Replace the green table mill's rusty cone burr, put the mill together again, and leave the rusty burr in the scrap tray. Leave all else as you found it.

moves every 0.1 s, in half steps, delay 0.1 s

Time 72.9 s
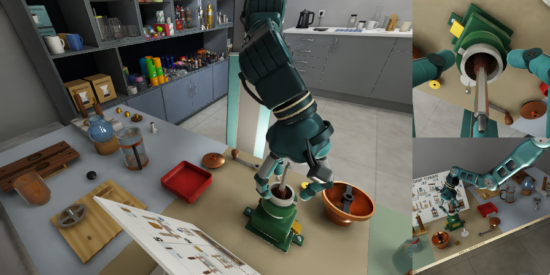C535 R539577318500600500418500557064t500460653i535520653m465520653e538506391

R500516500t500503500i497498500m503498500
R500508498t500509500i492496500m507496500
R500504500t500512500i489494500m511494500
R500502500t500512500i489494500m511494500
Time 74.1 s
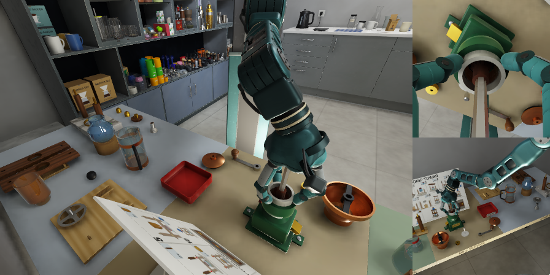C535 R539581318500600500418500557047t500469652i529517653m472516652e538505390

R500452500
R500434500
R500416500
R500406500
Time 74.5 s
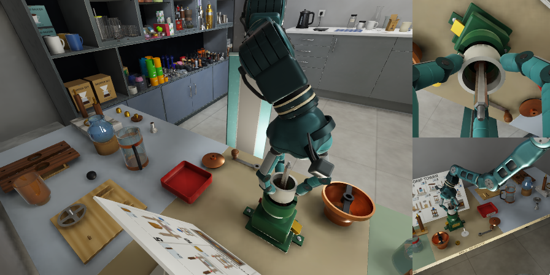C535 R539572318500600500418500557046t500469652i527516652m473516652e538507392

R500404500
R500408500
R495424507
R490448517
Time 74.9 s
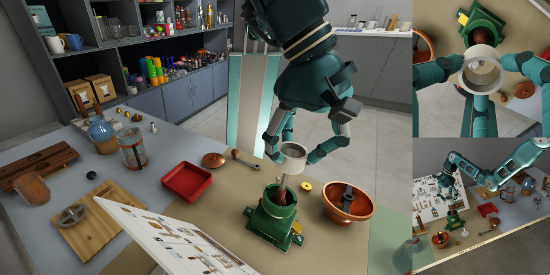C535 R539552318500600500418500557046t500469652i527516652m473516652e538506392

R481490534
R475530549
R469564555
R467582557
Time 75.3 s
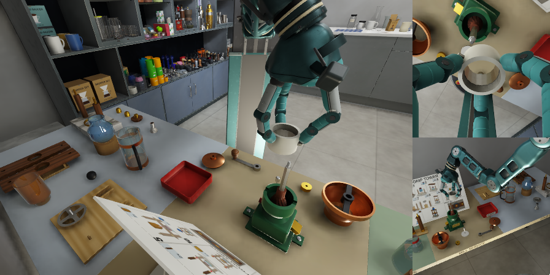C535 R535549324500600500418500557046t500469652i527516652m473516652e537509396

R467592557
R469596555
R471598551500498502500
R473598549
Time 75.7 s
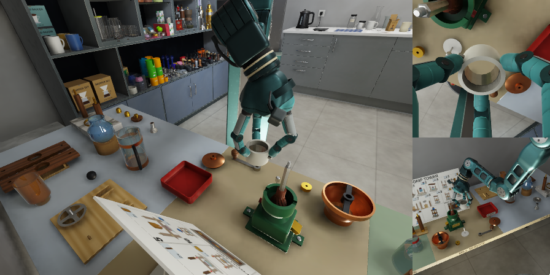C535 R528568337501600500418500557046t500469652i527516652m473516652e536517408

R473598549
R474598545
R481588536
R487574527
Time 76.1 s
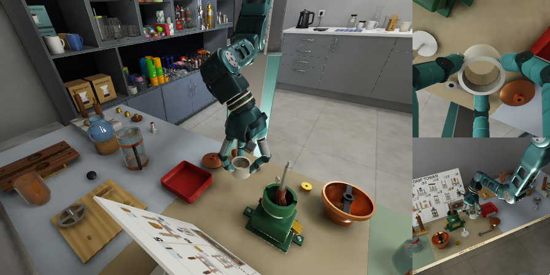C535 R522589347500600500417500556046t500469652i527516652m473516652e536520415

R491554515
R496534502
R500520498
R502514500t500512496i484491494m515491495
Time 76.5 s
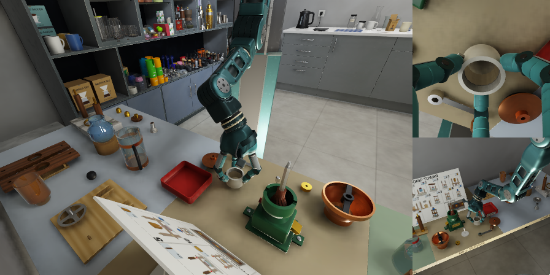C535 R520602351500600500417500556046t500469652i527516652m473516652e534519415

R502508500t500504499i495497499m505497499
R500504500t500499500i501500500m499500500
Rt500499500
Rt500498500i501501500m499501500
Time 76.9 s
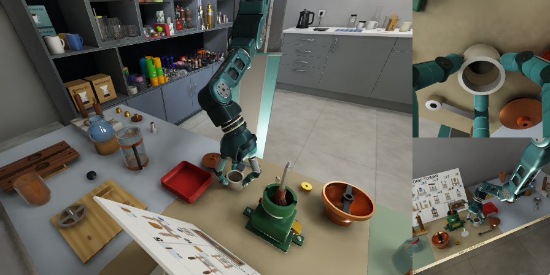C535 R520604350500600500417500556049t500468652i528516653m471516652e533518414

Rt500498500i502501500m498501500
Rt500494500i505503500m495503500
Rt500493500i506503500m494503500
hold
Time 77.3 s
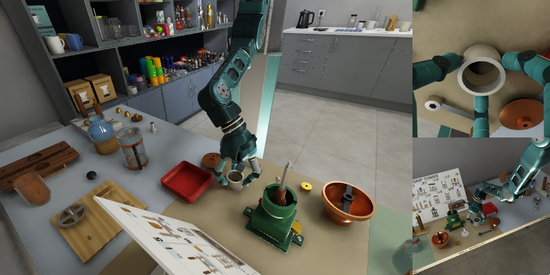C535 R520604351500600500417500556054t500465652i531518653m469518652e533518414

hold
R500488500
R500474500
R500458502492500503500
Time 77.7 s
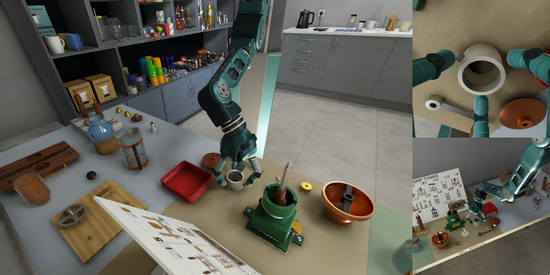C535 R520603351500600500417500556065t500459652i535520653m465520652e534519414

R500444502482500506500t500503500i497498500m502499500
R502434504473500507500t500505500i495497500m504498500
R502424504467500509500t500507500i493496500m506496500
R500420504465500511500i495497500m509495500
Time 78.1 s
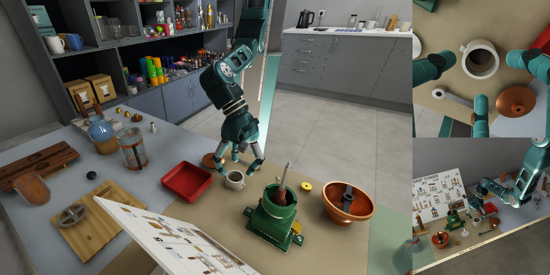C535 R520592350496599488417504556061t500462652i533519653m466520652e539523424

R502420504465500511500t500506500i494497500m506497500
R504424500463500510500t500510500i491495500m508495500
R505430493465500509500t500505500i495497500m504498500
R512438479471500507500t500505500i495497500m504498500
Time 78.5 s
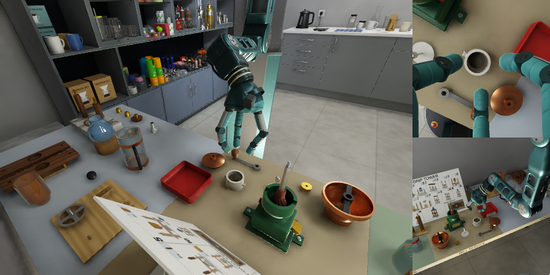C535 R521575350489592462417512554043t500470652i526515653m474515652e546526439

R520444462480498502500i498499499m502499499
R527450449495498494500t500507498i491495497m508495497
R530454441509498491500t500501500i498499500m501499500
R532458435523500490500t500506498i492495497m508496497
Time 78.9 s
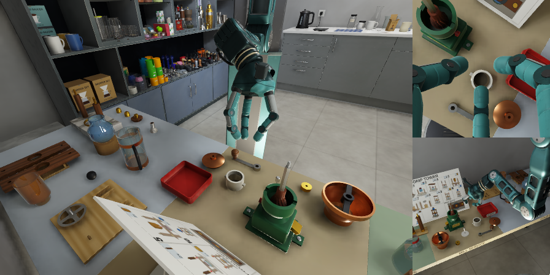C535 R525562343488586450416518551032t500476652i520512652m479512652e546526439

R534462432533500489500t500499501i503502501m498501501
R536466432535500489500
R534476434535500491500m497502502
R532492439537500492500i502501501
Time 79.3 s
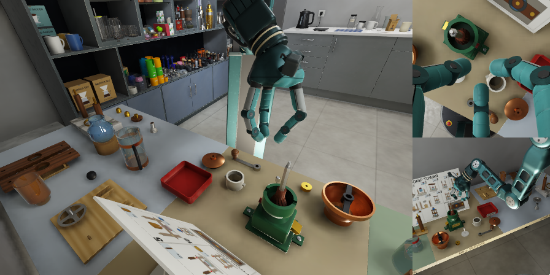C535 R532554329495595469417513555027t500478652i518511651m481511651e540521417

R527508447535500493500
R518530462530500495500
R512552477522500498500
R505580491512500499500
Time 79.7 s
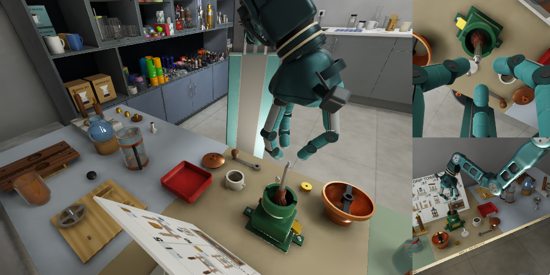C535 R538556319500600495418503557030t500477652i520512652m480512652e538509395

R502596500
R500586502
R498564502
R498542500
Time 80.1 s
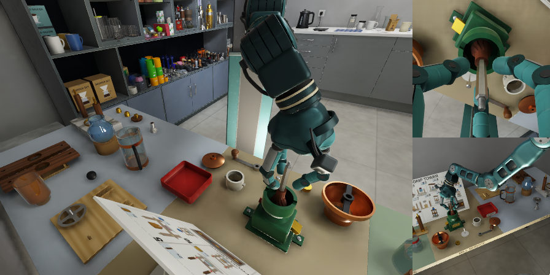C535 R539574318500600501418500557030t500477652i520512652m480512652e538506391

R500526500t500503500i498499500m502499500
R500512500t500505500i496498500m504498500
R500506500
Rt500505500i496498500m504498500
